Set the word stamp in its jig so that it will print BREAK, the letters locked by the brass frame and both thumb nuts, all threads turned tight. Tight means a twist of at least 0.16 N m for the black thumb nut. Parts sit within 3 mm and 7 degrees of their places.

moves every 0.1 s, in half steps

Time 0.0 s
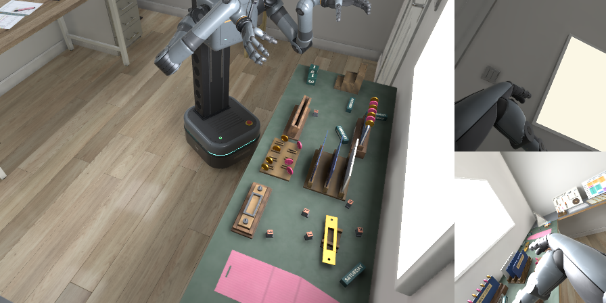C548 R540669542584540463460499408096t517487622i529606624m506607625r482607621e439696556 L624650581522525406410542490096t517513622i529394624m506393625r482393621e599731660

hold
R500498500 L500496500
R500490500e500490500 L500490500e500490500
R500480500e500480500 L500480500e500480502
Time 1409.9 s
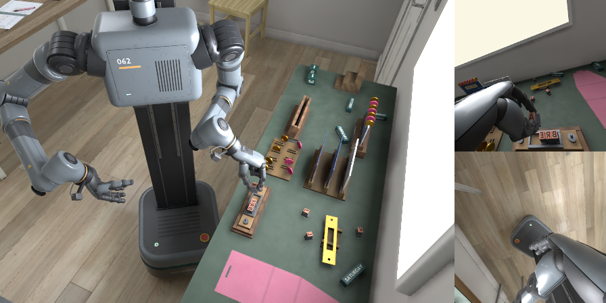C548 R419722409588540526456589512096t517487622i529606623m506607625r482607621e329669460 L523712412512594469401513501003t517468623i525441625m506455563r486458556e503691513

hold
hold
hold
hold
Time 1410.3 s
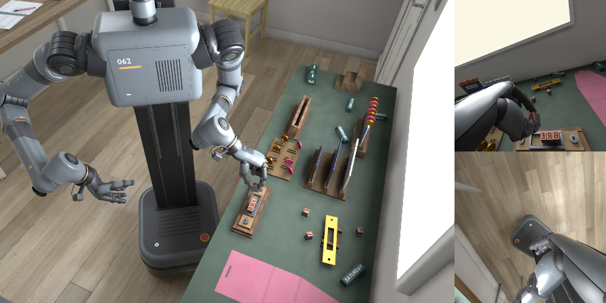C548 R420722409588540526456589512096t517487622i529606623m506607625r482607621e329669459 L523711412512594469401513501003t516468623i525441625m506455563r486458556e503691513

L502500498
L506498488
L511498477500498502500
L514500472500496502500
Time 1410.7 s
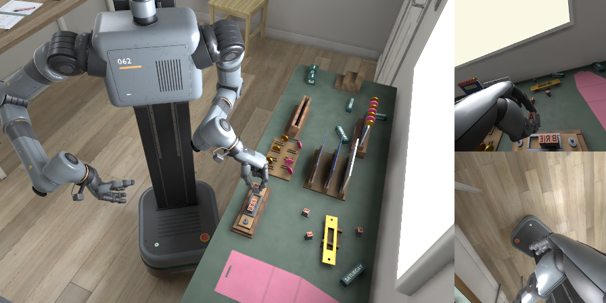C548 R420722409588540526456589512096t517487622i529606623m506607625r482607621e329669459 L525711409512594469401513500003t516468623i525441625m506455563r486458556e503693510

L513502475
L509502484498498498500
hold
L500500500500500500500
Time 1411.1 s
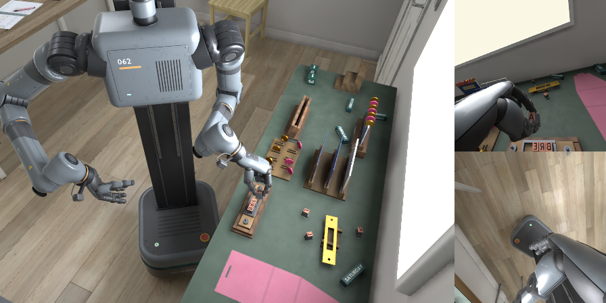C548 R420722409588540526456589512096t517487622i529606623m506607625r482607621e329669459 L527712406513594469401513498003t516468623i525441625m506455563r486458556e503695506

hold
L500500500
B499500500
B490500500
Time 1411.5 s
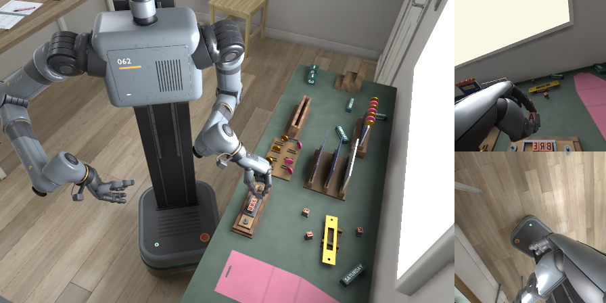C548 R420722409588540526456589512096t517487622i529606623m506607625r482607621e329669459 L527712406513594469401513498003t516468623i525441625m506455563r486458556e503695506

B476500500
B464500500
B461500500
B469500500
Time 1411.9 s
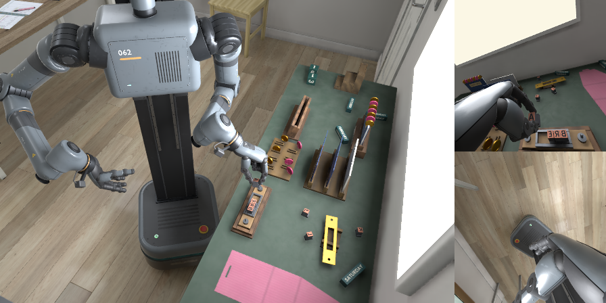C548 R417722423588540526456589512096t517487622i529606623m506607625r482607621e327669473 L524711419513594469401513498003t516468623i525441625m506455563r486458556e500695519

B484500500
hold
hold
hold
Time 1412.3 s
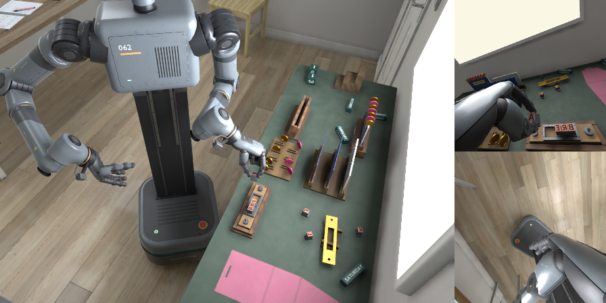C548 R416722426588540526456589512096t517487622i529606623m506607625r482607621e326669477 L524712422513594469401513499003t516468623i525441625m506455563r486458556e500695523

hold
hold
hold
hold
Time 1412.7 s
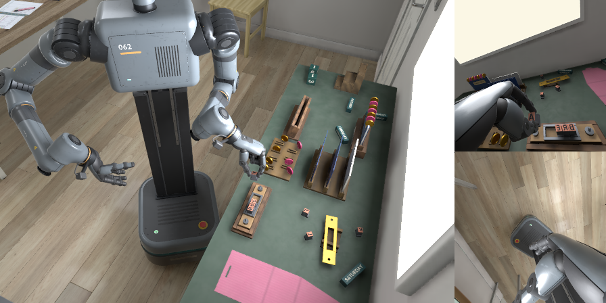C548 R416722427588540526456589512096t517487622i529606623m506607625r482607621e326669477 L523711423513594469401513498003t516468623i525441625m506455563r486458556e500695523

hold
hold
L499496513
L499496523502498500500
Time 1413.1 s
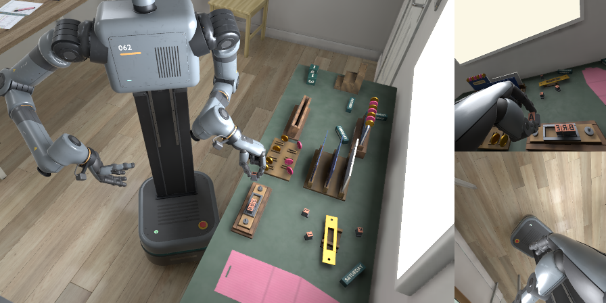C548 R416722427588540526456589512096t517487622i529606623m506607625r482607621e326669477 L523711424513594469401513498003t516468623i525441625m506455563r486458556e500694524

L500500525
L501502522
L501502514
L501500506
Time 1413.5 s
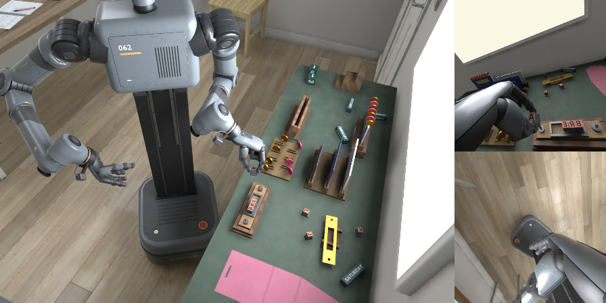C548 R416722427588540526456589512096t517487622i529606623m506607625r482607621e326669477 L523712428513594470401513498003t516468623i525441625m506455563r486458556e499692529

hold
L500500500
B501500500
B510500500
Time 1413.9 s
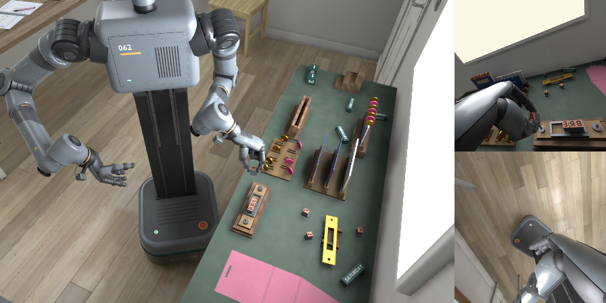C548 R416722426588540526456589512096t517487622i529606623m506607625r482607621e326669476 L523711428513594470401513498003t516468623i525441625m506455563r486458556e499692529

B524500500
B536500500
B539500500
B531500500
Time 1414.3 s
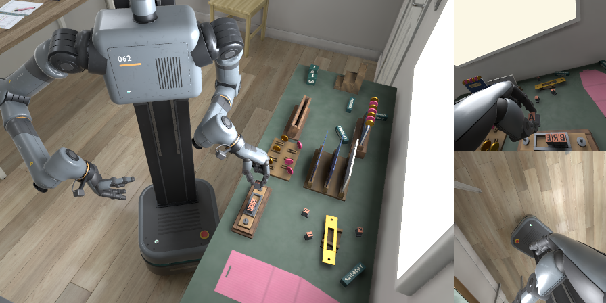C548 R419722410588540526456589513096t517487622i529606623m506607625r482607621e328669463 L526712412513595470401513498003t516468623i525441625m506455563r486458556e502692516

B516500500
hold
hold
L499498504498500498500
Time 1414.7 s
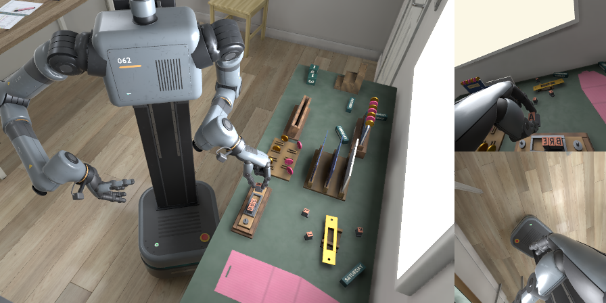C548 R419722410588540526456589512096t517487622i529606623m506607625r482607621e329669459 L526711412513594469401513498003t516468623i525441625m506455563r486458556e502692511

Lt505484495
hold
hold
hold
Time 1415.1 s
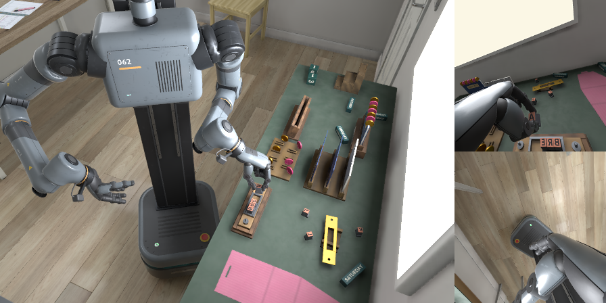C548 R420722409588540526456589512096t517487622i529606623m506607625r482607621e329669459 L527712411514594469401514498003t517468623i525441625m506455563r486458556e502692512

L503496493
L505496478500500502500
L508500472e510512471
L506502474498498500500e519510475
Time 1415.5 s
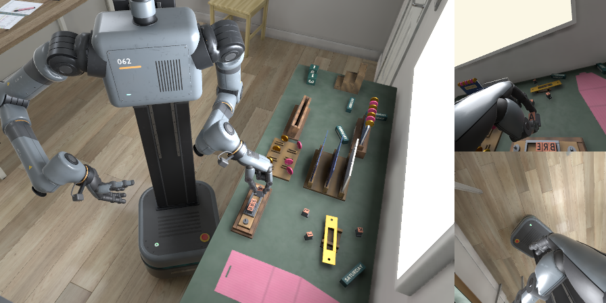C548 R419722409588540526456589512096t517487622i529606623m506607625r482607621e329669459 L528711406513594469401513497003t517468623i525441625m506455563r486458556e503694507

L505502487
hold
hold
hold
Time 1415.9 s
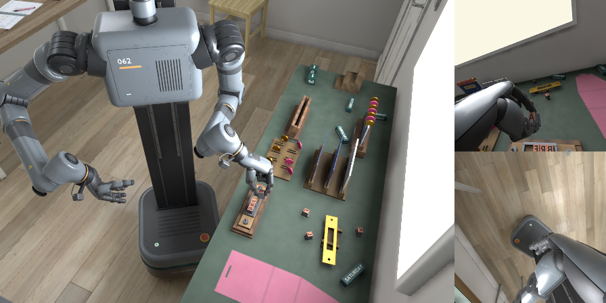C548 R420722409588540526456589512096t517487622i529606623m506607625r482607621e329669459 L528711406513594469401513497003t517468623i525441625m506455563r486458556e505695505

B499500500
B490500500
B476500500
B464500500
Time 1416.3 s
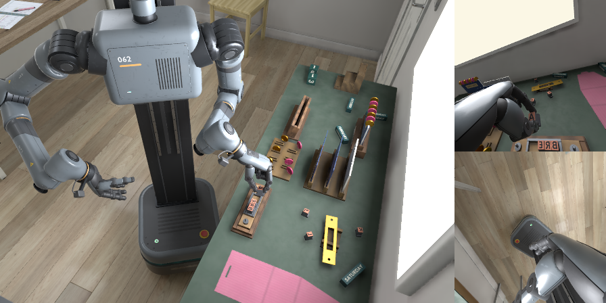C548 R419722415588540526456589513096t517487622i529606623m506607625r482607621e328669464 L527712411513594469401513497003t517468623i525441625m506455563r486458556e504695510

B462500500
B469500500
B485500500
hold
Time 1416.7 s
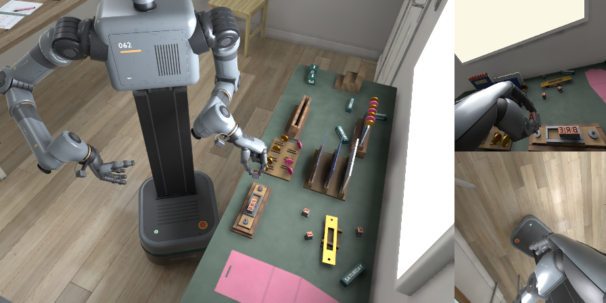C548 R416721428588540525456589512096t517487622i529606623m506607625r482607621e326669477 L525711424513594468401513497003t517468623i525441625m506455563r486458556e501695523

hold
hold
hold
hold
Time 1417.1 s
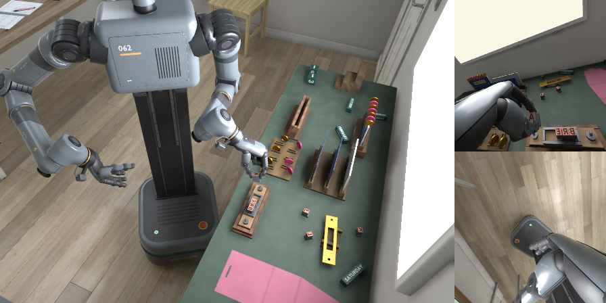C548 R416722426588540526456589512096t517487622i529606623m506607625r482607621e326669476 L525711423513594469401513497003t517468623i525441625m506455563r486458556e502695522

hold
hold
L499500506502500502500
L497496521
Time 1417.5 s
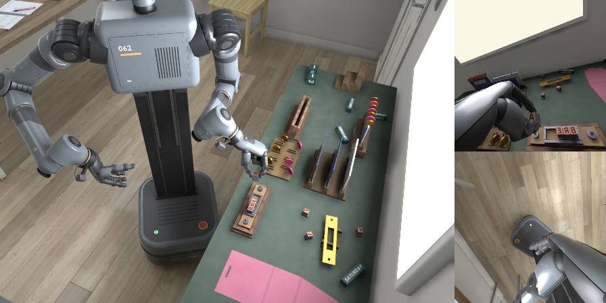C548 R416722426588540526456589512096t517487622i529606623m506607625r482607621e326669476 L525711424513594470401512497003t517468623i525441625m506455563r486458556e501695523

L496498528502500500500
L496504526
L497504513500500498500
hold
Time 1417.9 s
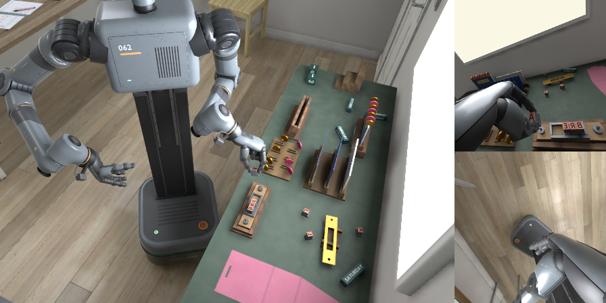C548 R416722426588540526456589512096t517487622i529606623m506607625r482607621e326669476 L524712428513594470401513497003t517468623i525441625m506455563r486458556e501692528

hold
hold
Lt503484495 B501500500
B510500500
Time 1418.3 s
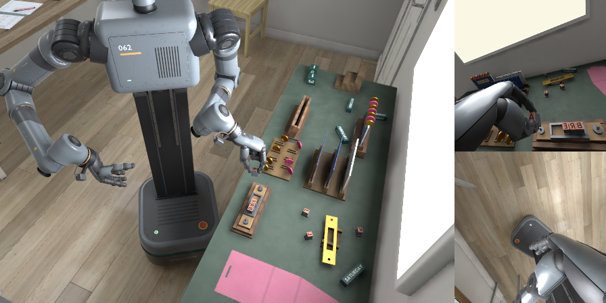C548 R416722426588540526456589512096t517487622i529606623m506607625r482607621e326669476 L524712428514594470401513497003t517468623i525441625m506455563r486458556e501692528

L502500500 B525500500
B537500500
B539500500
B531500500
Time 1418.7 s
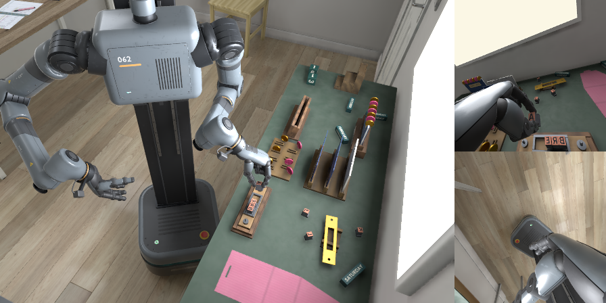C548 R419722410588540526456589513096t517487622i529606623m506607625r482607621e328669463 L527712411513595470401513497003t516468623i525441625m506455563r486458556e503692515

B515500500
hold
hold
hold
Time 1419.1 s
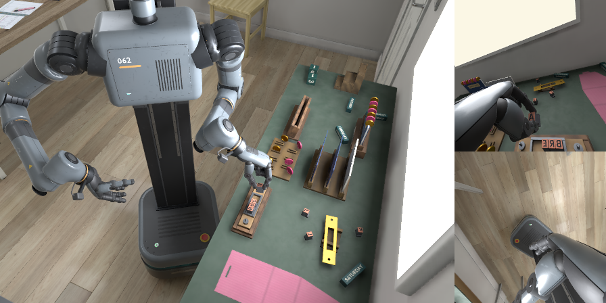C548 R419721410588540526456589512096t517487622i529606623m506607625r482607621e329669459 L527711412514594469401513497003t516468623i525441625m506455563r486458556e504692511

hold
hold
hold
hold
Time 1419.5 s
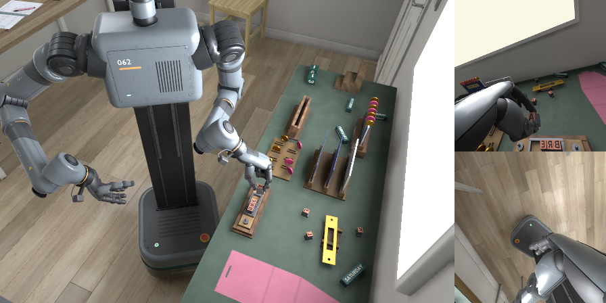C548 R420722409588540526456589512096t517487622i529606623m506607625r482607621e329669459 L528712410514594470401513497003t516468623i525441625m506455563r486458556e504692511

L487496497500504500500
L474496485500510500500
L469500480500512500500
L472502484498510500500
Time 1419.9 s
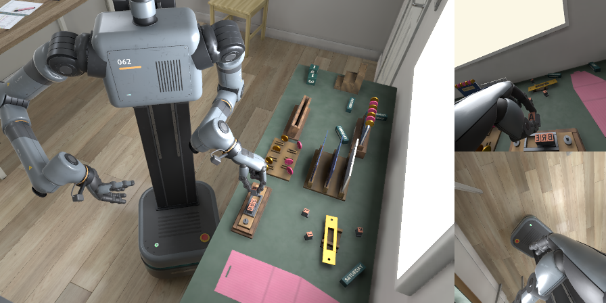C548 R420722409588540526456589512096t517487622i529606623m506607625r482607621e329669459 L522711408512594469401513504003t516468623i525441625m506455563r486458556e504693509

L482502492498506500500
hold
hold
hold
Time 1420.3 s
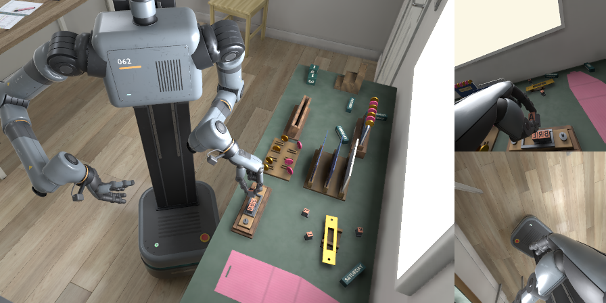C548 R420722409588540526456589512096t517487622i529606623m506607625r482607621e329669459 L521712407511594468401513505003t516468623i525441625m506455563r486458556e504693509

B500500501
B500500511
B500500529
R502500500 L502500502 B500500546
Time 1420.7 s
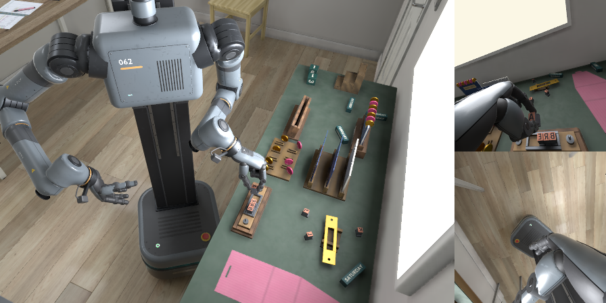C548 R423722408587540531456589510096t517487622i529606623m506607625r482607621e330669455 L524712412513594469401513500003t516468623i525441625m506455563r486458556e503693511

B500500552
B500500547
B500500532
hold
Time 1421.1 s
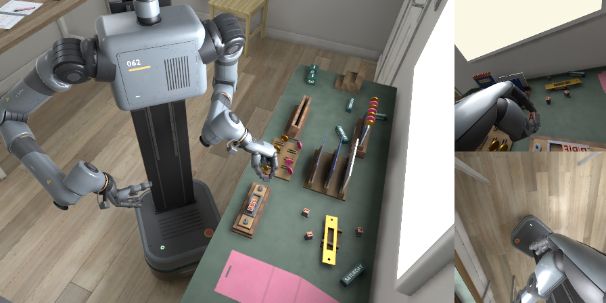C548 R434722406582540541455589504096t517487622i529606623m506607625r482607621e335669440 L533712423516594471402513487003t516468623i525441625m506455563r486458556e499693520

L498498498
hold
hold
hold
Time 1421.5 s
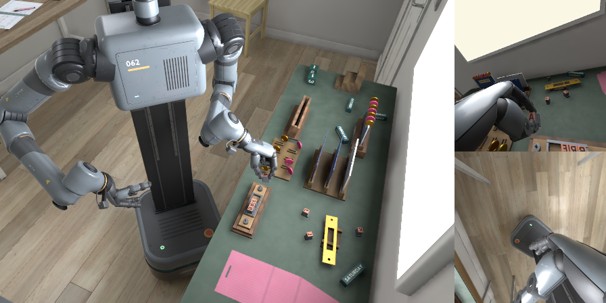C548 R433722406582540541455589505096t517487622i529606623m506607625r482607621e335669440 L533712422516594470402513488003t516468623i525441625m506455563r486458556e499693520

hold
hold
L504498509500498500500
L509496521502496502500
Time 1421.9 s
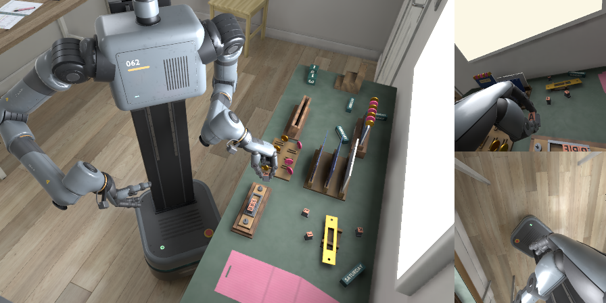C548 R433722406582540541455589505096t517487622i529606623m506607625r482607621e335669440 L533711423516594471402513487003t516468623i525441625m506455563r486458556e498693520

L510498524502494500500
L507502523500494498500
L506504515
L503502505500498500500
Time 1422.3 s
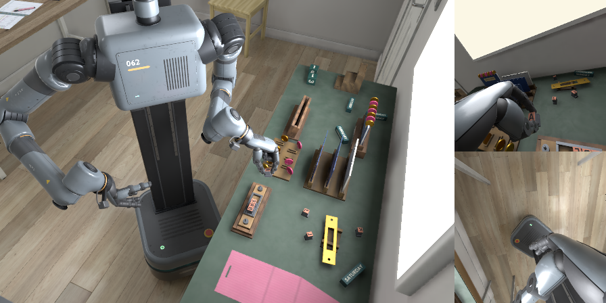C548 R433722406582540541455589505096t517487622i529606623m506607625r482607621e335669440 L535712427518594472402513484003t516468623i525441625m506455563r486458556e498691524

L500500500
hold
hold
hold
B500500495
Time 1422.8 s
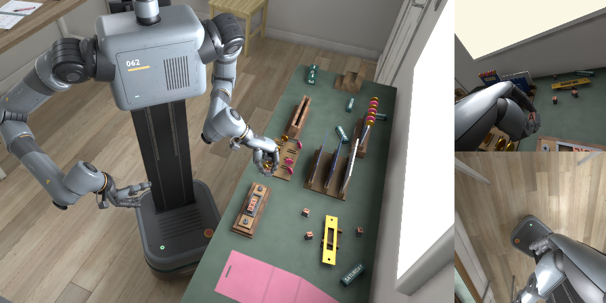C548 R433722406582540541455589505096t517487622i529606623m506607625r482607621e335669440 L535712427518594472402513484003t516468623i525441625m506455563r486458556e497691524

B500500480
B500500462
R498500500 L498500498 B500500449
B500500449
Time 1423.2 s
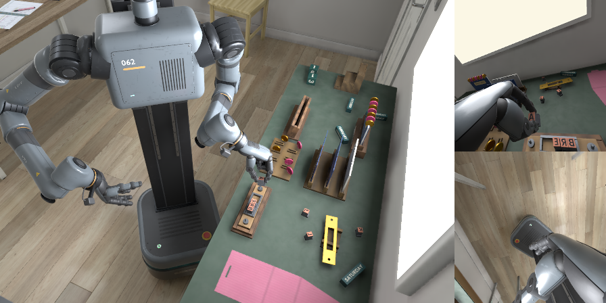C548 R424722408586540531456589510096t517487622i529606623m506607625r482607621e331669450 L527712416514594470401513495003t516468623i525441625m506455563r486458556e501691518

R498500500 B500500460
B500500479
hold
R504500499 L504500501
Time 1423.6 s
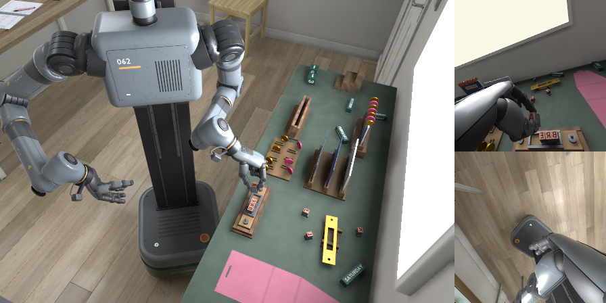C548 R419722409588540525456589512096t517487622i529606623m506607625r482607621e329669460 L523712411512594469401513501003t516468623i525441625m506455563r486458556e503691513

hold
hold
hold
hold
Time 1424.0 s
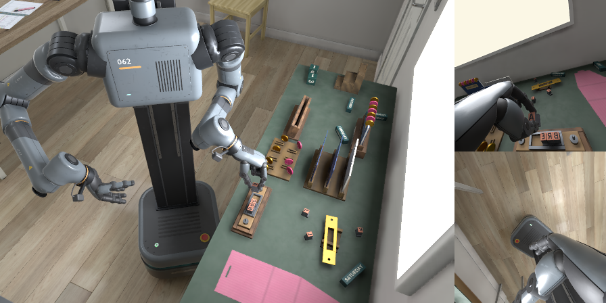C548 R420722409588540526456589512096t517487622i529606623m506607625r482607621e329669459 L524712412513594469401513501003t516468623i525441625m506455563r486458556e503691513

L502500498
L506498488
L511498477500498502500
L514500472500496502500
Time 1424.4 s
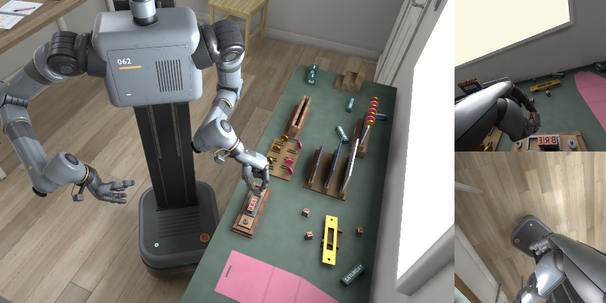C548 R420722409588540526456589512096t517487622i529606623m506607625r482607621e329669459 L525711409512594470401513500003t516468623i525441625m506455563r486458556e503693510

L513502475498496500500
L507502484
hold
hold
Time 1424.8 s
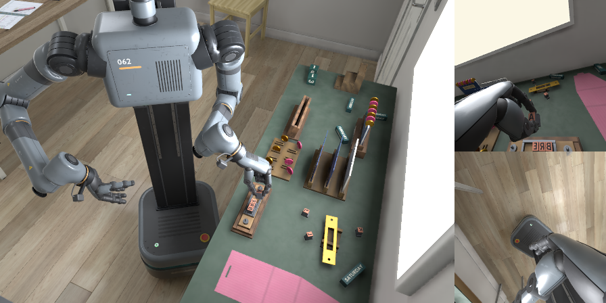C548 R420722409588540526456589512096t517487622i529606623m506607625r482607621e329669459 L527712406513594469401513498003t516468623i525441625m506455563r486458556e503695506

L500500502
hold
hold
B496500500
B483500500
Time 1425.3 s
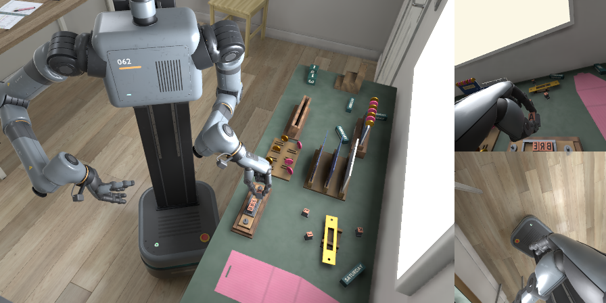C548 R420722409588540526456589512096t517487622i529606623m506607625r482607621e329669459 L527712406513594469401513498003t516468623i525441625m506455563r486458556e503694507

B469500500
B461500500
B464500500
B476500500
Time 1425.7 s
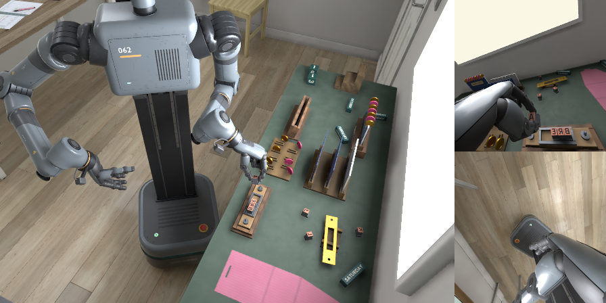C548 R417722425588540526456589512096t517487622i529606623m506607625r482607621e326669474 L524711422513594468401513498003t516468623i525441625m506455563r486458556e500694521

hold
hold
hold
hold
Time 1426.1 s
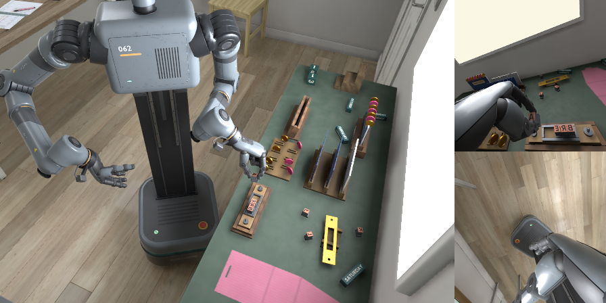C548 R417722425588540526456589513096t517487622i529606623m506607625r482607621e326669476 L524712422513594469401513498003t516468623i525441625m506455563r486458556e500694523

hold
hold
hold
hold
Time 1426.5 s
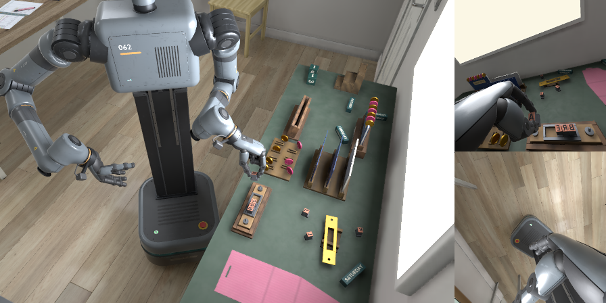C548 R417722426588540526456589512096t517487622i529606623m506607625r482607621e326669476 L524712423513594469401513498003t516468623i525441625m506455563r486458556e500694524

hold
hold
L499496513
L501496520502498500500
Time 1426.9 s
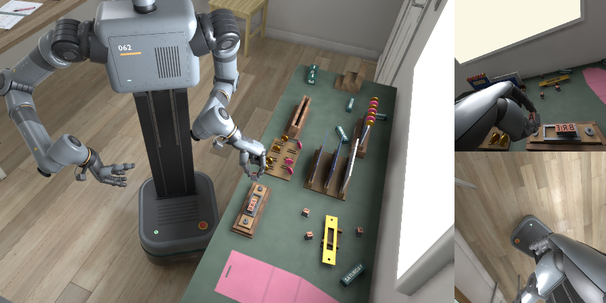C548 R417722426588540526456589512096t517487622i529606623m506607625r482607621e326669476 L523711424513594469401513498003t516468623i525441625m506455563r486458556e500694524

L501500524
L500502525
L499502515
L499500506
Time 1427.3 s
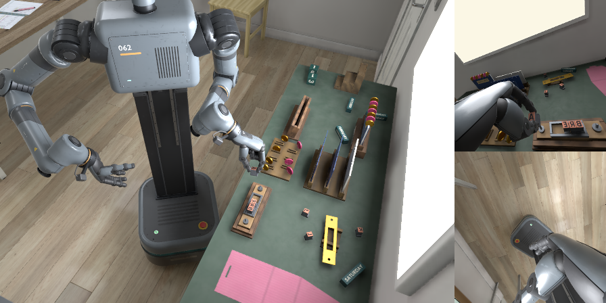C548 R417722426588540526456589512096t517487622i529606623m506607625r482607621e326669476 L523712429513594470401513498003t516468623i525441625m506455563r486458556e499692529

L500500500
hold
hold
hold
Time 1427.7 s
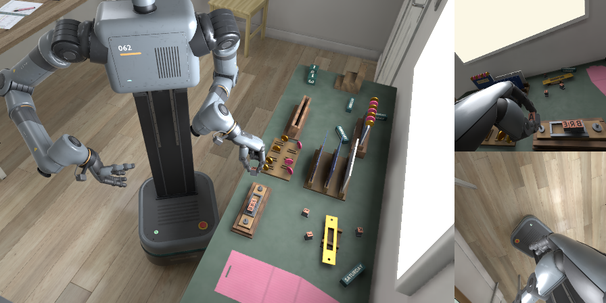C548 R417722426588540526456589512096t517487622i529606623m506607625r482607621e326669476 L523712428513594470401513498003t516468623i525441625m506455563r486458556e499692529

B504500500
B517500500
B531500500
B539500500
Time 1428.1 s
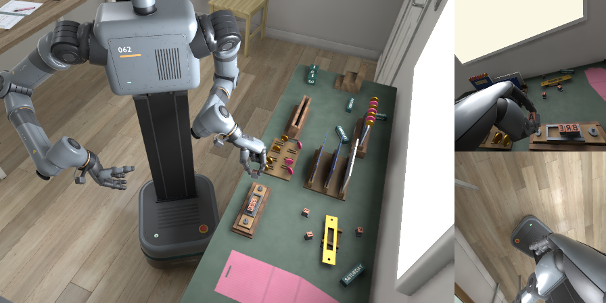C548 R418721421588540525456589512096t517487622i529606623m506607625r482607621e327669469 L524711423513594469401513497003t516468623i525441625m506455563r486458556e500692522

B536500500
B524500500
hold
L497494515498500498500t505484495
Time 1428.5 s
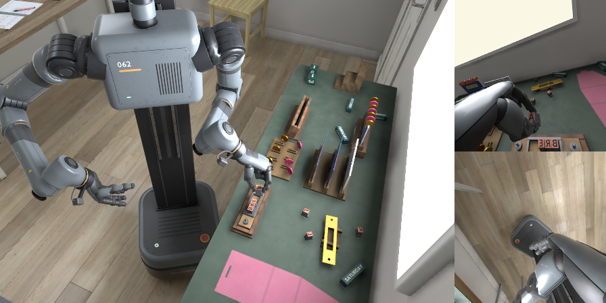C548 R420722407588540526456589513096t517487622i529606623m506607625r482607621e329669458 L527712409513595470401513498003t516468623i525441625m506455563r486458556e502692511

hold
hold
hold
hold
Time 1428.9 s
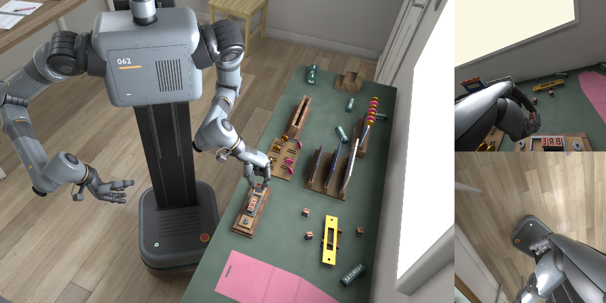C548 R420722409588540526456589512096t517487622i529606623m506607625r482607621e329669459 L527712411513594470401513498003t517468623i525441625m506455563r486458556e502692512

hold
hold
L502498491
L507496476500500502500
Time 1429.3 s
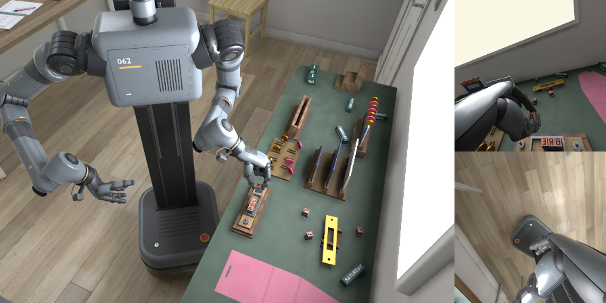C548 R420722409588540526456589512096t517487622i529606623m506607625r482607621e329669459 L527711411513594469401513498003t517468623i525441625m506455563r486458556e502692511

L508498472e509514469
L507502476498498500500e519510475
L505502487
hold
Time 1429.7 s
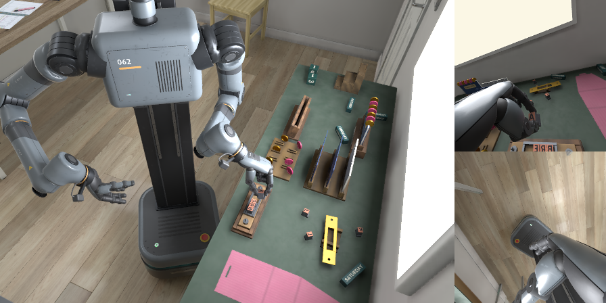C548 R420722409588540526456589512096t517487622i529606623m506607625r482607621e329669459 L528712406513594469401513497003t517468623i525441625m506455563r486458556e505695505

hold
hold
B499500500
B490500500
